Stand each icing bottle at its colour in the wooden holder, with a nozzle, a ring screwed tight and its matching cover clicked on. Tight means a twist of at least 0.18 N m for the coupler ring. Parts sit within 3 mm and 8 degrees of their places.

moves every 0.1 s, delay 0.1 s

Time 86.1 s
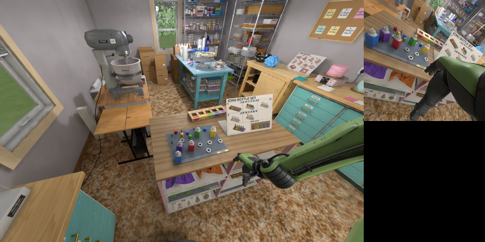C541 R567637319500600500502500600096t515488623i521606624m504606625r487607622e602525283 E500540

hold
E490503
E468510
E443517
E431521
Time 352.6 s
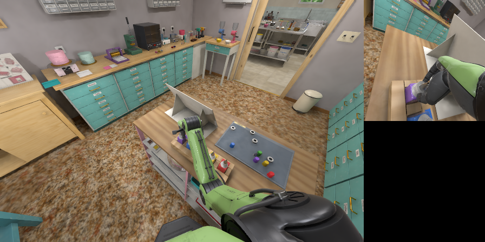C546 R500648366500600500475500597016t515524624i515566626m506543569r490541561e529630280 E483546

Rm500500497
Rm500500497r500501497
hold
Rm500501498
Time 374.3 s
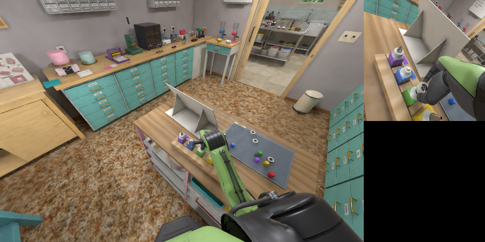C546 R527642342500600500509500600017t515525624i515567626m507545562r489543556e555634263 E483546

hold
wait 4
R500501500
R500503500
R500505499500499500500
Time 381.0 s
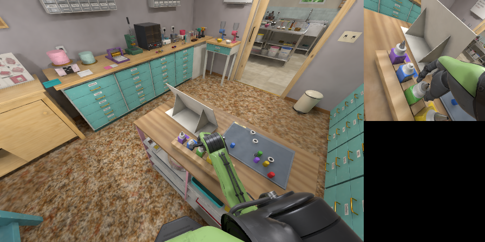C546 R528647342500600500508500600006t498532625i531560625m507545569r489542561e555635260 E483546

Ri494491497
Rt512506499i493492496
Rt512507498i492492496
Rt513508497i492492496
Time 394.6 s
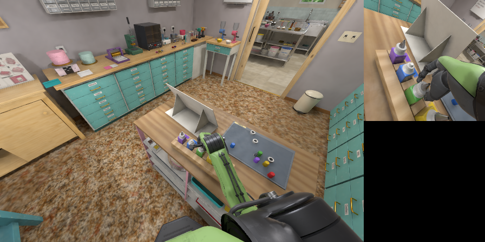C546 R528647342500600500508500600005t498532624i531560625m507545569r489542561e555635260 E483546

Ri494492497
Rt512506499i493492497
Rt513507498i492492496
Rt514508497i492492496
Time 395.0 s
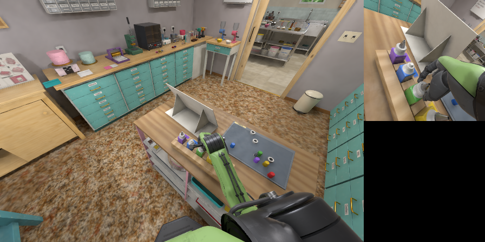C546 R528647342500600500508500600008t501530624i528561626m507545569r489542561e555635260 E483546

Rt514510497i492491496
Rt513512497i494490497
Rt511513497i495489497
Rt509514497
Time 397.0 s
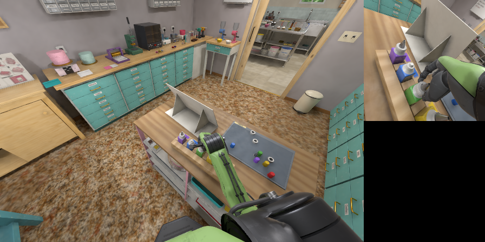C546 R528647342500600500508500600010t502529624i527562625m507545569r489542561e555635260 E483546

Rt513511497i493490497
Rt511512496i494489496
Rt510514496
Rt504500500i497502500
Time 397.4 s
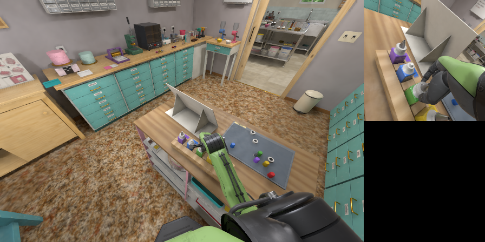C546 R528647342500600500508500600016t511524625i518566626m507545569r489542561e555635260 E483546

Rt502497500i499504500
Rt500496500i500505500
R500500500t495497500i505502500
Rt488501500i512499500
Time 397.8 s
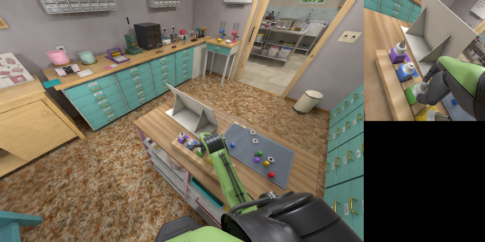C546 R528647342500600500508500600021t515522624i515570626m507545569r489542561e555635260 E483546

Rt483506500i516494500
Rt485509500i514492500
Rt493510499i506491499
Rt503512499i497489498
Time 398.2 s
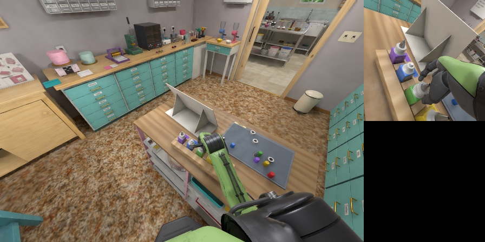C546 R528647342500600500508500600016t498525625i531566626m507545569r489542561e556635260 E483546

Rt510513499i493487497
Rt511508500i493490497
Rt511506500i494491497
Rt511506500i493492497
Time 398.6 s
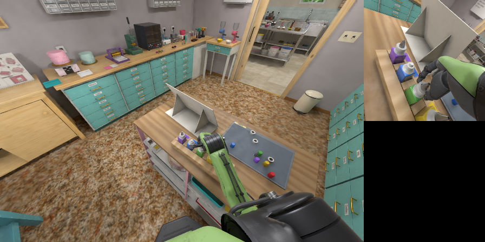C546 R528647342500600500508500600005t499533624i531560625m507545569r489542561e556635260 E483546

Rt512507499i493492497
Rt512508498i492492496
Rt513509497i492491496
Rt513510497i493490496
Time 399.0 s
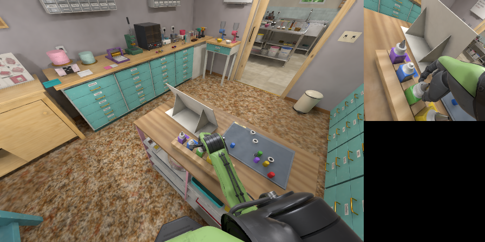C546 R528647342500600500508500600011t503528625i526563626m507545569r489542561e555635260 E483546

Rt512512497i494489497
Rt511513497
Rt505500500i497501500
Rt502497499i498503499
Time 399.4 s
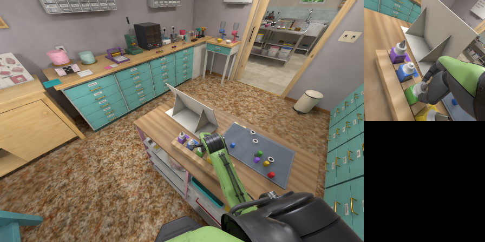C546 R528648342500600500508500600016t513525625i516566626m507545569r489542561e555635260 E483546

Rt501495499i499505499
Rt497497500i502503500
Rt491500500i509501500
Rt485505500i515496500
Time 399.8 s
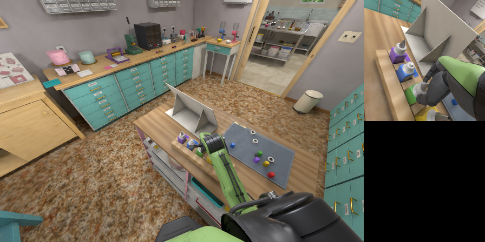C546 R528647342500600500508500600023t514521624i515571625m507545569r489542561e556635260 E483546

Rt484508500i516492500
Rt490509500i510491500
Rt499510500i501490499
Rt508513499i494488497
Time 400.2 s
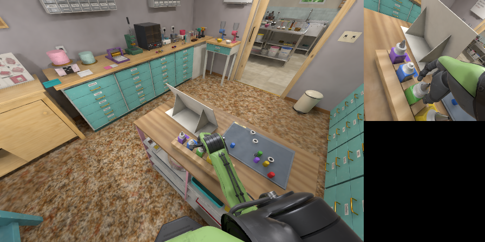C546 R528647342500600500508500600013t497527625i533564626m507545569r489542561e556635260 E483546

Rt510513499i492487497
Rt511507500i494491498
Ri493491497
R500501500t512506499i493492496
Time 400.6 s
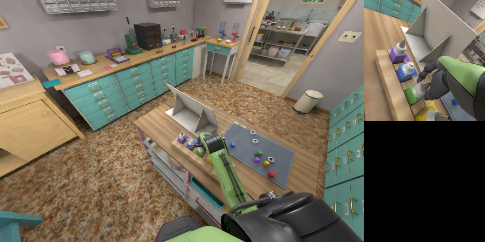C546 R528647342500600500508500600005t499532624i531560626m507545569r489542561e556635260 E483546

Rt512507498i492492496
Rt513509497i492492496
Rt513510497i492491496
Rt513511497i494490497
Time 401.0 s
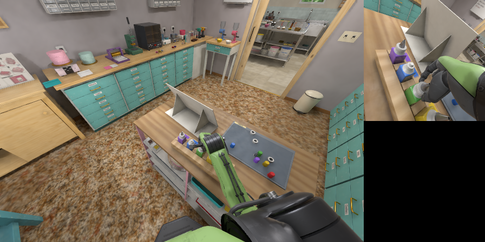C546 R528648342500600500507500600012t504527625i524564626m507545569r489542561e555635260 E483546

Rt511512497i495489497
Rt509513496
Rt503498500i497502500
Rt501495500i499505500
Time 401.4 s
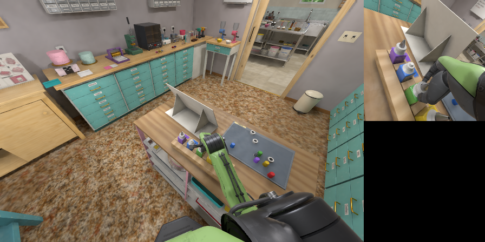C546 R528648342500600500507500600016t514525625i516567626m507545569r489542561e555635260 E483546

Rt500496500i501505500
Rt494498500i506502500
Rt487502500i513498500
Rt483507500i516493500
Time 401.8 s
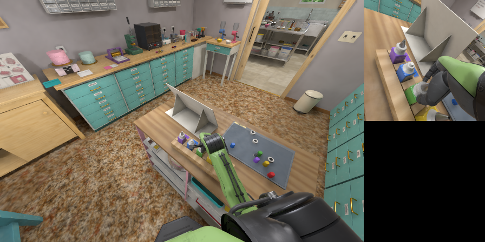C546 R528648342500600500508500600023t513521624i517571626m507545569r489542561e556635260 E483546

Rt487509500i513491500
Rt495510499i504491499
Rt505512499i496489498
Rt510513499i492487497
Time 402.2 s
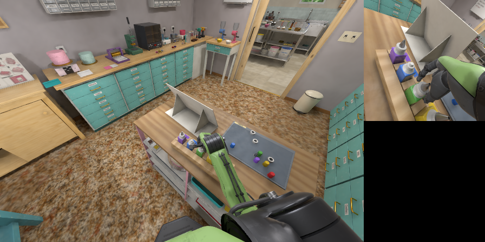C546 R528648342500600500508500600010t496529625i533562626m507545569r489542561e556635260 E483546

Rt511508500i493490497
Rt511507500i494491497
Rt512507499i494492496
Rt512508498i493492496
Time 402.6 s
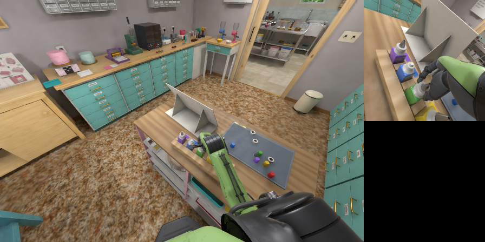C546 R528648342500600500508500600007t499531625i530560626m507545569r489542561e556635260 E483546

Rt513508498i492492496
Rt515509498i492492497
Rt515510498i492491497
Rt515511497i494490497
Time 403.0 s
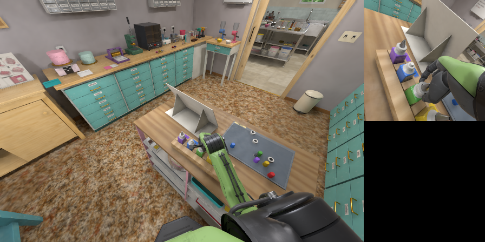C546 R528648342500600500507500600012t503528624i524564625m507545569r489542561e555635260 E483546

Rt514512497i495489497
Rt509498500i496502500
Rt508496501i497505500
Rt506495500i498505500
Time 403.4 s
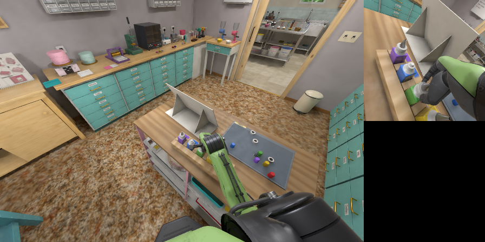C546 R527648342500600500507500600016t508525624i516566626m507545569r489542561e555635259 E483546

R501500500t498497500i503503500
Rt490500500i510499500
Rt484505500i516495500
Rt484509500i515492500
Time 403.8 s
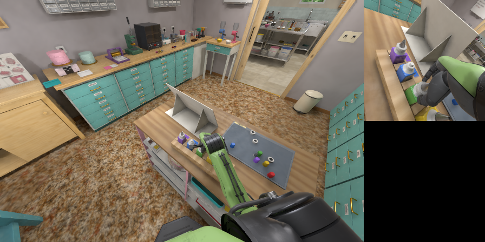C546 R528648342500600500507500600023t510520624i519571626m507545569r489542561e555635260 E483546

Rt492510500i508491499
Rt502512499i499490498
Rt509513499i493487497
Rt510512499i493488497
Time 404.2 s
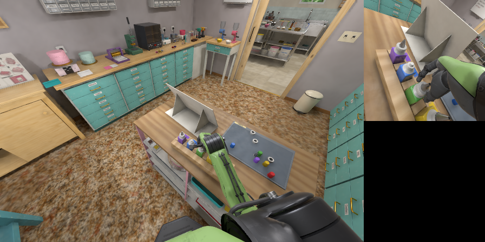C546 R528648342500600500508500600007t497531625i532561625m507545569r489542561e556635260 E483546

Rt511507500i494491498
Ri494492497
Rt512506499i493492496
Rt513507498i492492496
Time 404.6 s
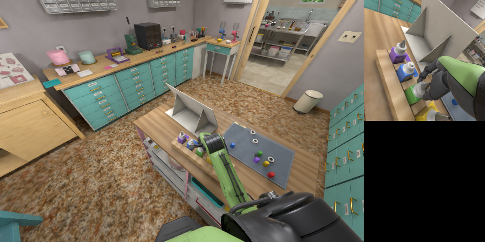C546 R528648342500600500507500600006t499532624i529560626m507545569r489542561e555635260 E483546

Rt515507498i492492496
Rt517508498i492492497
Rt518509498i493491497
Rt518510498i493490497
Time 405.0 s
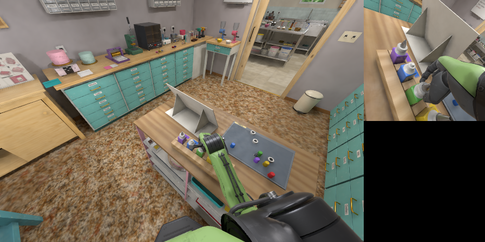C546 R527648342500600500507500600012t502528623i521564625m507545569r489542561e555635259 E483546

Rt516511498
Rt510506499i498494498
Rt508496501i500502500
Rt507491501i500507500
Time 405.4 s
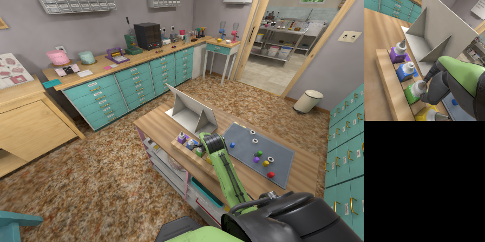C546 R527648342500600500507500600012t508528623i515565625m507545569r489542561e555635260 E483546

hold
hold
hold
hold
hold
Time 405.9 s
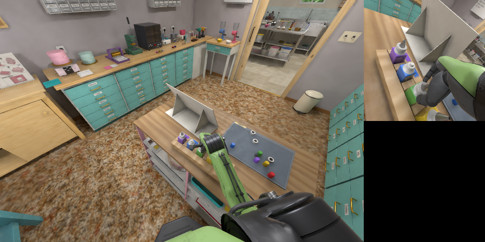C546 R528648342500600500508500600024t515520624i515572625m507545569r489542561e555635260 E483546

Rt500501500m500500502r500499502
Ri500501500r501498504
hold
Rt500504500i500495500m500499504r500499503
Rr500500501
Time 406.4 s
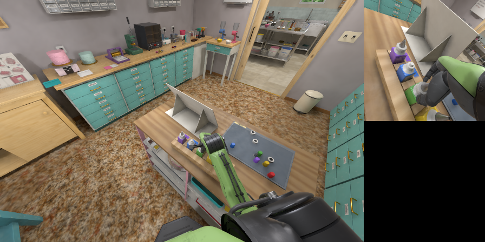C546 R528648342500600500508500600023t515521624i515573625m507545571r490540565e556635260 E483546

Rt500504500i500495500
Rt500499500i500494500
Rt500502500i500496499
Rt501506499i501493498m500500498r500500498
Rt501509499i501493498m500500497r500500497
Rt501505499i501497499
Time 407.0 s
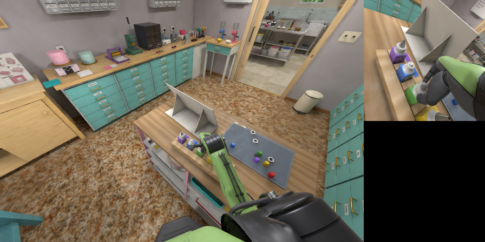C546 R528648342500600500508500600018t515523624i515567625m507544573r490540565e556635260 E483546

Rt500505499m500500497r500500497
Rt500504499m500500497r500500497
Ri500495499m500500497
hold
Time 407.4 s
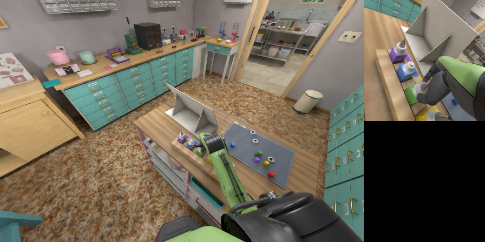C546 R528648342500600500508500600017t515524624i515568625m507544569r490540561e556635260 E483546

Rm500500498r500501499
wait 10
Rt501506499i501494499m500500501r500500501
Rt500496500i500504500m500500502r500500502
Rt498495500i502505500m500500503r500500503
Rt492497500i508503500m500500503r500500503
Rt485502500i514498500m500500503
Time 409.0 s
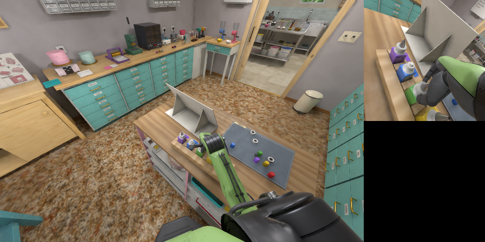C546 R528648342500600500508500600022t514520624i516571625m507544569r490541562e556635260 E483546

Rt482508500i516492500r500500502
Rt488509500i511491500m500500502
Rt498511500i503490499r500500502
Rt506512500i495488498
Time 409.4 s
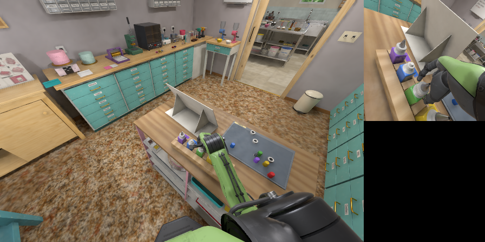C546 R528648342500600500508500600012t496527624i534563625m507544572r490541564e556635260 E483546

Rt510513499i492487497m500500501
Rt511507500i494492498
Ri494492497
Rt511506499i493493496m500501501
